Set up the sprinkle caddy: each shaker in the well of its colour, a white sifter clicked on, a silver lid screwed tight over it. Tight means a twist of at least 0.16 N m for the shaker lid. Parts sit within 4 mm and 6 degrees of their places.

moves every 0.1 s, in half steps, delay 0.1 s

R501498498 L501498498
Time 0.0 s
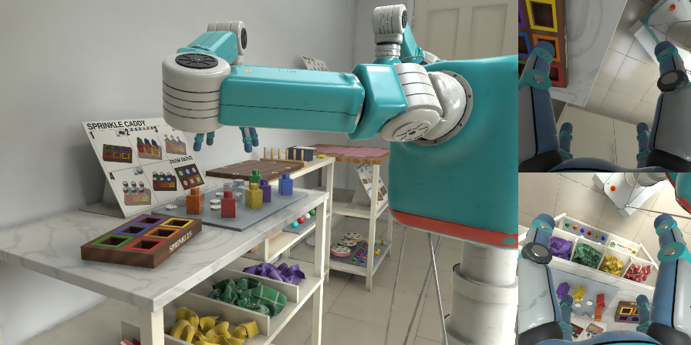C510 R577500501500600499421499439126t500427623i572500623m500572623r428500623e620472553 L484519460501600500579499561126t500573623i573500623m500427623r427500623e478492393

B500500504
L501496498 B499500513
B497500528
L503496495 B496501542
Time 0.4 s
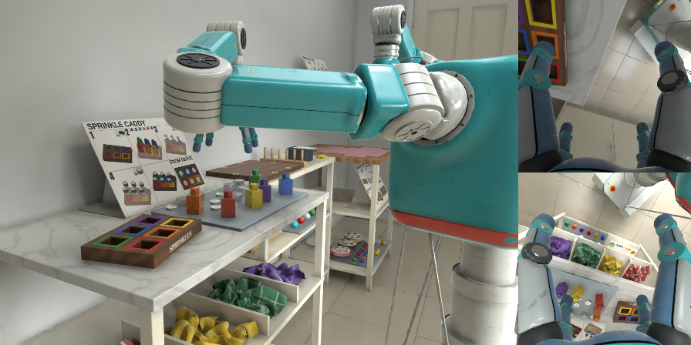C510 R575500499500600499423499436126t500427623i572500623m500572623r428500623e616472553 L484519455501600500577500564126t500573623i573500623m500427623r427500623e480492387

B495502552
R498498499 L498498499 B494503562
B493505571
L502496496 B493507576
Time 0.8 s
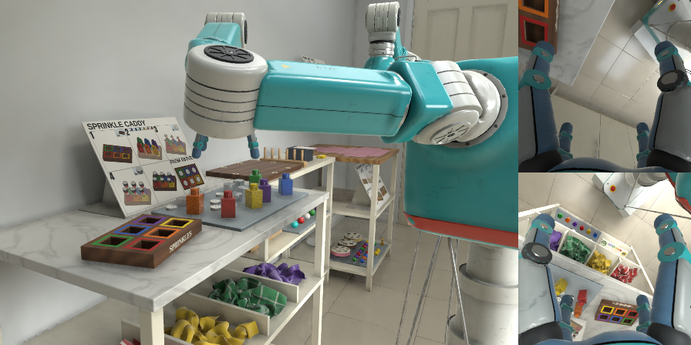C510 R569500491500600499435499424126t500427623i572500623m500572623r428500623e600472551 L486519431501600500565499576126t500573623i573500623m500427623r427500623e494492365

B492509579
B492511580
L500498500 B493513578
B493516571
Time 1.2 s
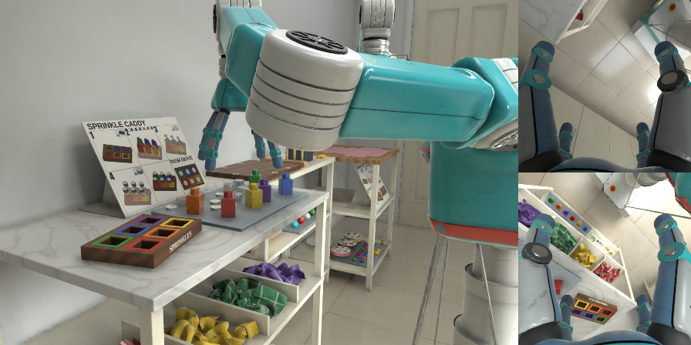C510 R562500478500600499455499411126t500427623i572500623m500572623r428500623e580472544 L495518400501600500545499589126t500573623i573500623m500427623r427500623e516492340

B493518561
B494520553
B495522542
B497524526
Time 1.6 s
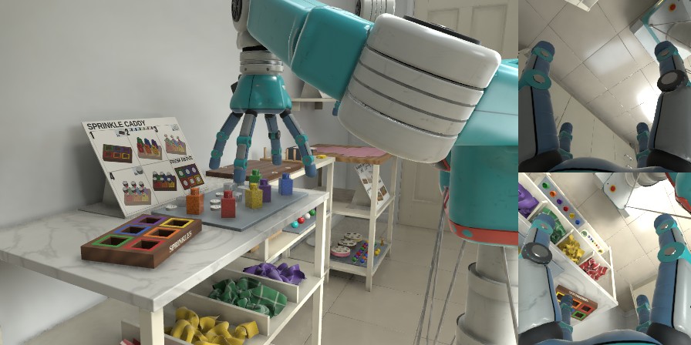C510 R560500471500600499465500407126t500427623i572500623m500572623r428500623e569472538 L502519387501600501535499594126t500573623i573500623m500427623r427500623e532492327

L501496503 B499525519
B502526516
B506526526
B510527532
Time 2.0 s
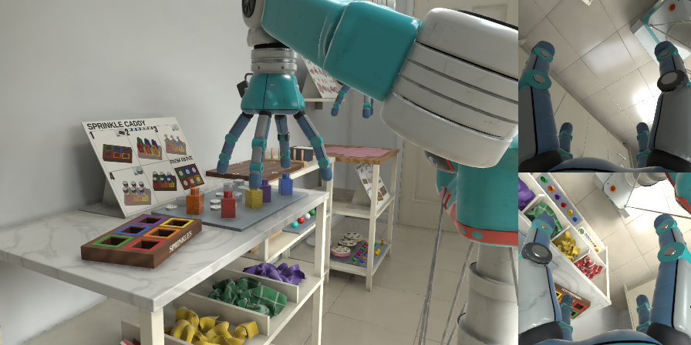C510 R557500466500600499475499403126t500427623i572500623m500572623r428500623e561472534 L508518376500600500525500597126t500573623i573500623m500427623r427500623e541492321

B513529533
B516530536
B518531544
B520533549
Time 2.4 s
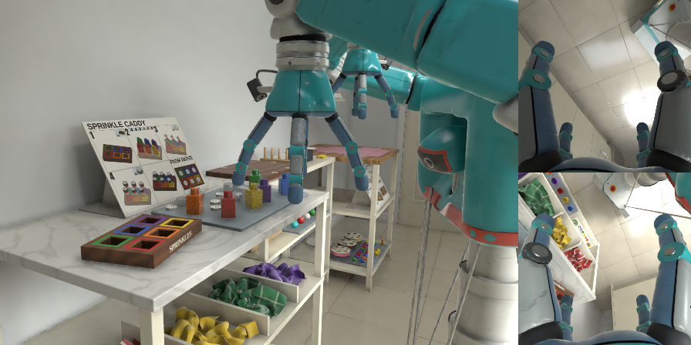C510 R548500456500600499492499400126t500427623i572500623m500572623r428500623e540472524 L515518359500600500508500600126t500573623i573500623m500427623r427500623e558492311

R499498497 L499498497 B521534553
B521536554
B521538551
B520540546
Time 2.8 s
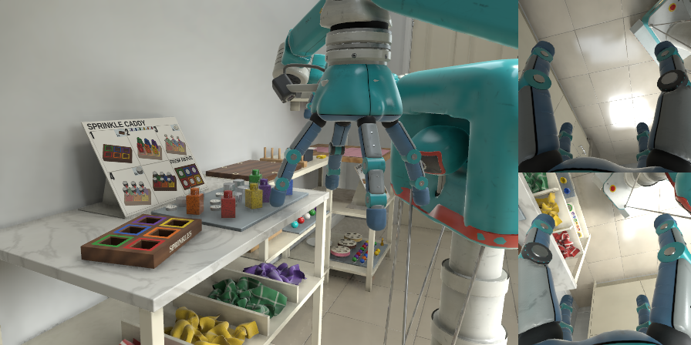C510 R539500444501600500511499401126t500427623i572500623m500572623r428500623e516472507 L526518342500600501488499599126t500573623i573500623m500427623r427500623e580492303

B518542540
B515543530
B512545518
B509547505
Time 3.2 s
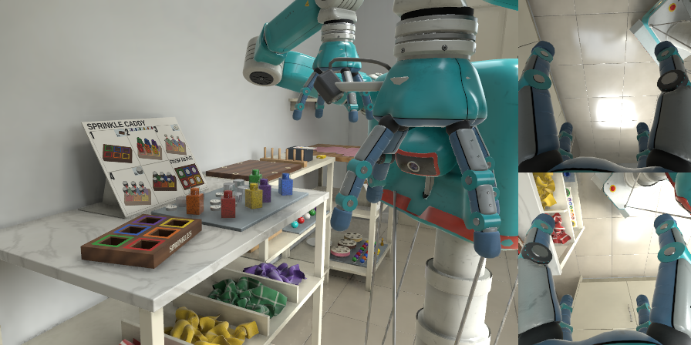C510 R532500432501600500528500404126t500427623i572500623m500572623r428500623e501472492 L536519330500600501472499596126t500573623i573500623m500427623r427500623e596492300

B506548493
L502496501
L501496503
hold
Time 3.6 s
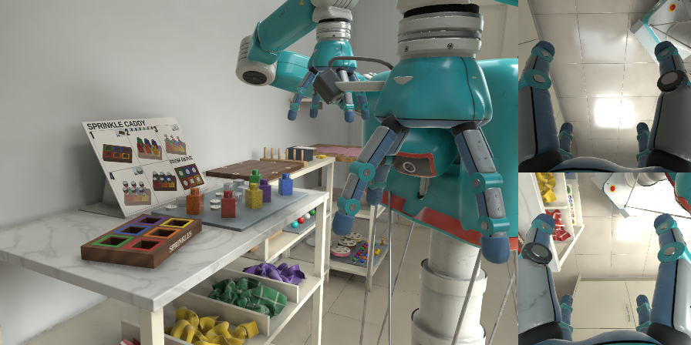C510 R531500434501600500525499403126t500427623i572500623m500572623r428500623e500472493 L532518332500600501475499597126t500573623i573500623m500427623r427500623e591492300

L503498499
hold
hold
hold
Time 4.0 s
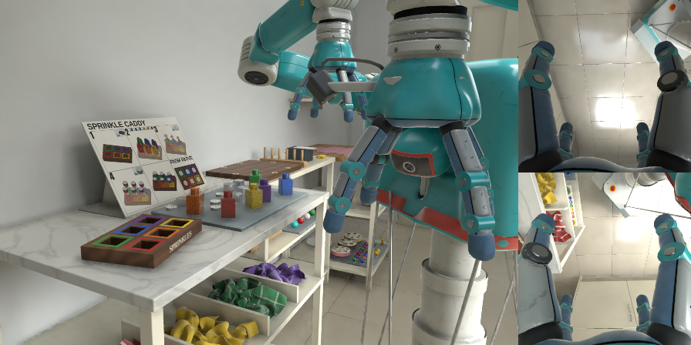C510 R531500433501600500526499403126t500427623i572500623m500572623r428500623e500472493 L533518331500600501474500597126t500573623i573500623m500427623r427500623e593492300

hold
hold
R496498503t500501500i499500500m500499500r501500500 B500500500
R477504511t500509500i491500500m500491500r509500500e497488528
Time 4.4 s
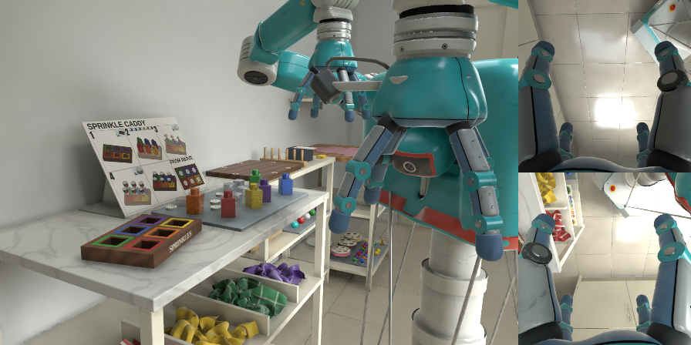C510 R531500433501600500526499403126t500428623i572500623m500572623r428500623e500472493 L533519331500600501474499597126t500573623i573500623m500427623r427500623e593492300

R456508521502502501500t500512500i488500500m500488500r512500500e497474550
R433512536502504501500t500511500i489500500m500489500r511500500e497468577
R416518548500506500500t500508499i490500499m500490499r510500499e497482586
R404522557t500506500i490500500m500490500r510500500e493510590
